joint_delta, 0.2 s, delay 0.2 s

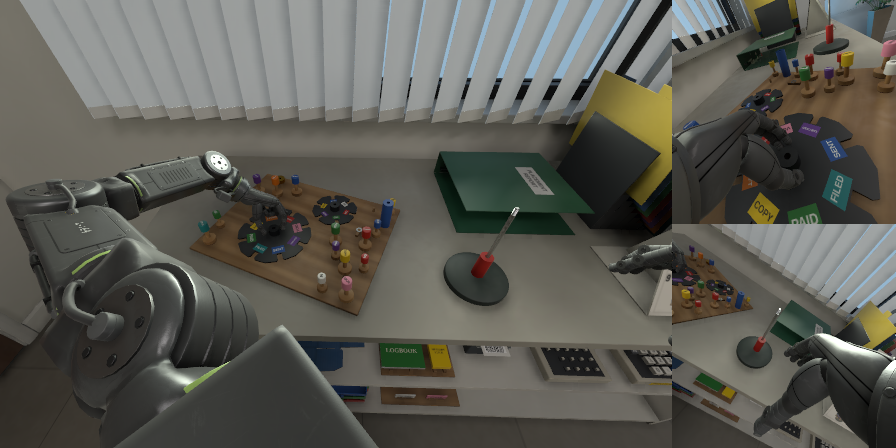R joints -52 144 55 105 120 -36 12, 508 -52 247, -13 12 -98, 71 70 -1, 81, tips 13 -10 103, 18 89 104, 3 90 105, -11 90 102, -24 88 86. L joints 113 109 -131 79 131 -61 -53, 315 557 31, -10 -36 -93, -97 25 1, 34, tips 13 -15 105, 20 -62 106, 5 -61 106, -9 -33 56, -18 -33 49. Torso joints 639. Base. Head 49 45. Camera 106 64 552, 46 54 -71, 76 -65 0

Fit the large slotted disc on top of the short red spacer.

Rt500500500 L502498491497504505494484t500492500i500511500m500506500r500500499l500500500 B500500500 E499500
